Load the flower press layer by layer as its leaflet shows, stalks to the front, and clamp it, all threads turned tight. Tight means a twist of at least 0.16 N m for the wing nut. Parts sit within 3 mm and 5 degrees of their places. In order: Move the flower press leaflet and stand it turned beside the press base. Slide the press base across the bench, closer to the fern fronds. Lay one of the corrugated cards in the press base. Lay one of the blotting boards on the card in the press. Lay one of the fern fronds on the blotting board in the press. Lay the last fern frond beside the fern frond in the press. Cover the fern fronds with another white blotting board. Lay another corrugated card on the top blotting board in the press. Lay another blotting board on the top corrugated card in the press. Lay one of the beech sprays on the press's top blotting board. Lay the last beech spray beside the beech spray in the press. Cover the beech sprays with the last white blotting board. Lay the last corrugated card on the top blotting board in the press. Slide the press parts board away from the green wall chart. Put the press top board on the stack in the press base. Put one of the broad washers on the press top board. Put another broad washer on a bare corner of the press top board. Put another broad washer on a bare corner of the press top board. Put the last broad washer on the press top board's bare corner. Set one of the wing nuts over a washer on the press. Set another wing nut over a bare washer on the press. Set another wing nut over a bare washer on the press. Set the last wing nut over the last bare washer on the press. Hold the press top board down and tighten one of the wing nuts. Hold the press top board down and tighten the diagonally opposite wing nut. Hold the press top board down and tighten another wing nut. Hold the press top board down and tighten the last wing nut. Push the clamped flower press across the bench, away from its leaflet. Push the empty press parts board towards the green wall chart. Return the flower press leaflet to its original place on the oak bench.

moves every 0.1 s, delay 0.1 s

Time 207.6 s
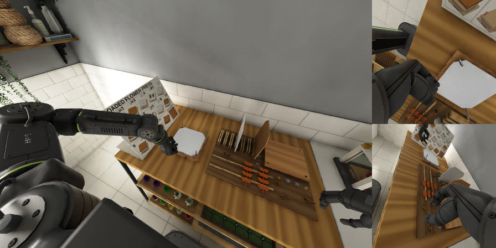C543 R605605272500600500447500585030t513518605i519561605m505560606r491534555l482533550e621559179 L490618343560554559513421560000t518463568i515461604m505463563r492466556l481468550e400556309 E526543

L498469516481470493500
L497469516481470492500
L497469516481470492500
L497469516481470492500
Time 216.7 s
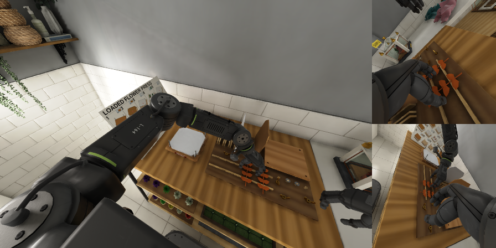C543 R605605272500600500447500585030t513518605i519561605m505560606r491534555l482533550e621559179 L572633317499600500409500542056t512495605i519426606m505427605r492466555l482467550e483561328 E526543

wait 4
L498500500
hold
hold
hold
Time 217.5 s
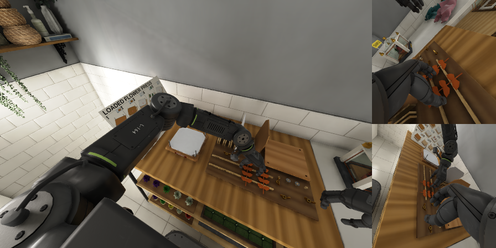C543 R605605272500600500447500585030t513518605i519561605m505560606r491534555l482533550e621559179 L572633317500600500409500542056t512495605i519426606m505427605r492466555l482467550e483561328 E526543

L499504501
L499509501
L500514501
L500516501500501499500
L500514501
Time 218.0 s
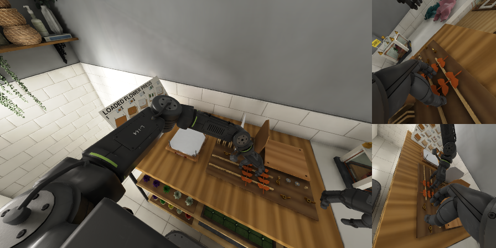C543 R605605272500600500447500585030t513518605i519561605m505560606r491534555l482533550e621559179 L572637318500600500409500542056t512495605i519426606m505427605r492466555l482467550e484565328 E526543

L499510500
hold
L499502499
hold
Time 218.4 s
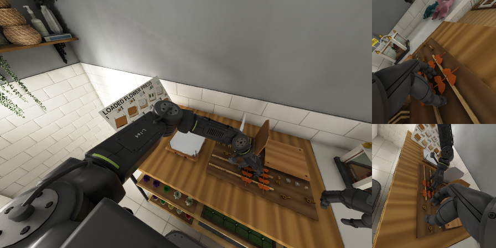C543 R605605272500600500447500585030t513518605i519561605m505560606r491534555l482533550e621559179 L572640318501600500410501543056t512495605i519426606m505427605r492466555l482467550e484567327 E526543

hold
hold
Lt500498500i500502500m500503500
Lt500495500i500504500m500505500
Lm500505500
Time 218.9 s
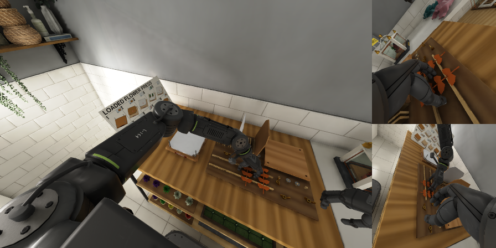C543 R605605272500600500447500585030t513518605i519561605m505560606r491534555l482533550e621559179 L573640318501600500410501543052t513493605i519428606m505429605r492466555l482467550e484568327 E526543

Lt500496500i500504500m500504500
Lt500499500i501500500m500501500
Lt500499500m500501500l500500499
Li500500499r500500499
Li500501500
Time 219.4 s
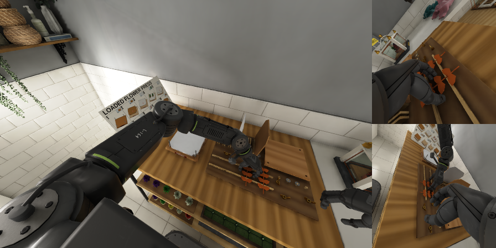C543 R605605272500600500447500585030t513518605i519561605m505560606r491534555l482533550e621559179 L573640318501600500410501543047t513490605i520431605m505432605r492466555l482467549e484568327 E526543

hold
Lm500501500
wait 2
L499496500t500498500
L498492500
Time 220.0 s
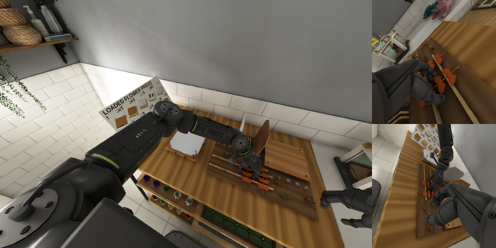C543 R605605272500600500447500585030t513518605i519561605m505560606r491534555l482533550e621559179 L573640318501600500410501543046t513490605i520431606m505432605r492466554l482467549e484567327 E526543

L492486500
L484481501e487482507
L470476504m500502500
L455473507t500499500
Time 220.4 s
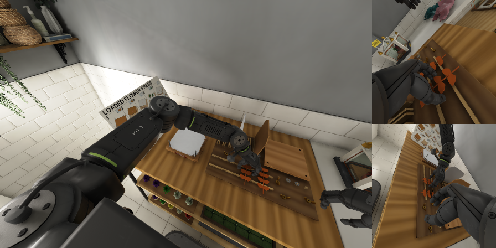C543 R605605272500600500447500585030t513518605i519561605m505560606r491534555l482533550e620559179 L568635319501600500410501543046t513490605i520431606m505432605r492466554l482467549e479562330 E526543

L440475509
Re501500500 L429477512e433479510
L424480514
L423482517
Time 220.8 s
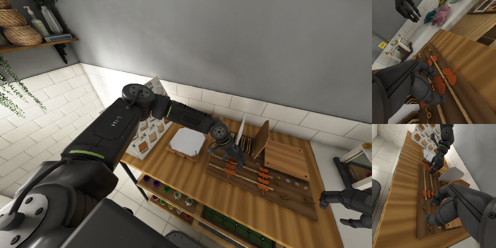C543 R605605272500600500447500585030t513518605i519561605m505560606r491534555l482533550e621559179 L545626323502600501409501542046t513490605i520431606m505432606r492466554l482467549e456554333 E526543

L428485525e432496492
L433490535
L440496548
L446500557
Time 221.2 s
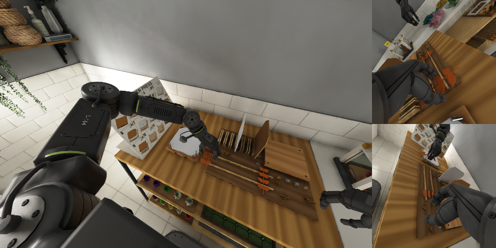C543 R605605272500600500447500585030t513518605i519561605m505560606r491534555l482533550e621559179 L521622335502600500409501542046t513490605i520431606m505432606r492466554l482467549e433554330 E526543

L450503564e480509493
L452504565
L457503561
L462503553
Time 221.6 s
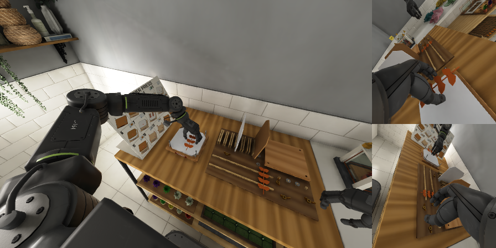C543 R605605272500600500447500585030t513518605i519561605m505560606r491534555l482533550e621559179 L504623357501600499410501543046t513490605i520431606m505433606r492466554l482467549e427558328 E526543

L471502540501500501500
L480502527
L489501514
hold
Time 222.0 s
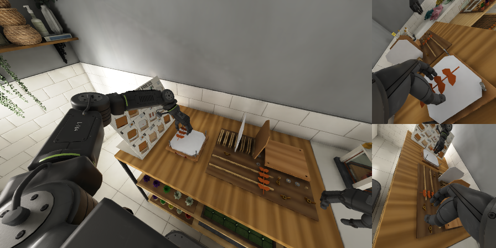C543 R605605272500600500447500585030t513518605i519561605m505560606r491534555l482533550e621559179 L496624368501600500410501543046t513490605i520431606m505433606r492466554l482467549e429560328 E526543

L498500501
hold
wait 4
L500499498
hold
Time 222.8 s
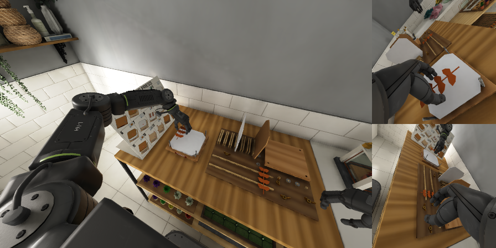C543 R605605272500600500447500585030t513518605i519561605m505560606r491534555l482533550e621559179 L496624369500600500410500543046t513490605i520431606m505433606r492466554l482467549e429560328 E526543

hold
hold
L499504499500501500500
L499510499
L500517499500502500500e508505502
